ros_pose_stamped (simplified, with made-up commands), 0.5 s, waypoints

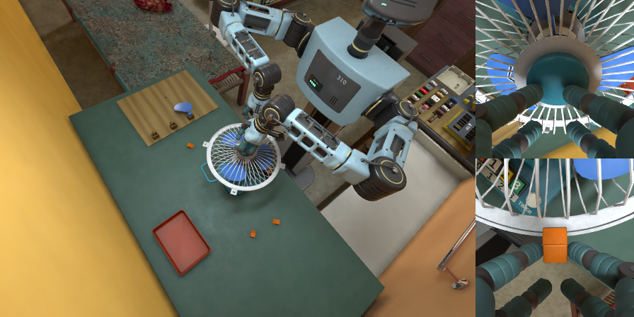R 333 -103 226, 0 0 -100, 62 -78 0, 19, tips 18 -17 131, 19 18 131, -19 13 131, -19 -10 131. L 474 -11 285, 22 -22 -95, 71 71 0, 15, tips 18 14 129, 19 -17 129, -19 -19 130, -19 18 130. Base. Camera 781 246 971, -34 -29 -89, -80 59 11
right_pose: {position: {x: 0.3331, y: -0.1033, z: 0.2257}, orientation: {x: -0.944, y: -0.330, z: 0.002, w: 0.001}}
right_gripper: {position: 0.0185}
right_thumb: {thumb_x: 0.0185, thumb_y: -0.0168, thumb_z: 0.1313}
right_index: {index_x: 0.0186, index_y: 0.0179, index_z: 0.1314}
right_middle: {middle_x: -0.0186, middle_y: 0.0129, middle_z: 0.1313}
right_ring: {ring_x: -0.0186, ring_y: -0.0104, ring_z: 0.1312}
left_pose: {position: {x: 0.4739, y: -0.0109, z: 0.2854}, orientation: {x: 0.378, y: 0.913, z: -0.060, w: 0.143}}
left_gripper: {position: 0.0150}
left_thumb: {thumb_x: 0.0180, thumb_y: 0.0140, thumb_z: 0.1288}
left_index: {index_x: 0.0186, index_y: -0.0171, index_z: 0.1291}
left_middle: {middle_x: -0.0186, middle_y: -0.0190, middle_z: 0.1304}
left_ring: {ring_x: -0.0186, ring_y: 0.0183, ring_z: 0.1303}
base: {forward: 0.0000, left: 0.0000, turn_left: 0.000}

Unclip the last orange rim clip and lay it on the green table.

right_pose: {position: {x: 0.3340, y: -0.1031, z: 0.2253}, orientation: {x: -0.944, y: -0.330, z: 0.003, w: 0.001}}
right_gripper: {position: 0.0000}
right_thumb: {thumb_x: 0.0185, thumb_y: 0.0149, thumb_z: 0.1129}
right_index: {index_x: 0.0186, index_y: -0.0261, index_z: 0.1002}
right_middle: {middle_x: -0.0186, middle_y: -0.0322, middle_z: 0.0966}
right_ring: {ring_x: -0.0186, ring_y: 0.0349, ring_z: 0.0957}
left_pose: {position: {x: 0.4753, y: -0.0102, z: 0.2793}, orientation: {x: 0.378, y: 0.912, z: -0.061, w: 0.145}}
left_gripper: {position: 0.0218}
left_thumb: {thumb_x: 0.0181, thumb_y: 0.0190, thumb_z: 0.1306}
left_index: {index_x: 0.0186, index_y: -0.0192, index_z: 0.1303}
left_middle: {middle_x: -0.0186, middle_y: -0.0187, middle_z: 0.1304}
left_ring: {ring_x: -0.0186, ring_y: 0.0186, ring_z: 0.1301}
base: {forward: 0.0000, left: -0.0002, turn_left: 0.000}
